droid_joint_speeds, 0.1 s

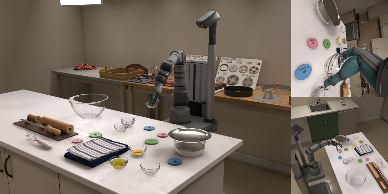R joints -40 -11 -19 109 -25 41 -8, 472 96 163, 24 -37 -89, 84 55 0, 77, tips 16 -10 103, 20 83 106, 3 77 106. Torso joints 467. Base. Camera 1813 1171 614, -74 -62 -24, -64 77 -2

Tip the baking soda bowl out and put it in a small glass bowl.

[0.24, 0.10, -0.31, -0.26, 0.32, 0.23, -0.01, 0.22, 0.000, 0.000, 0.000, 0.000, 0.000, 0.000, 0.000, 0.000, 0.000, 0.000, 0.000, 0.000, 0.00]
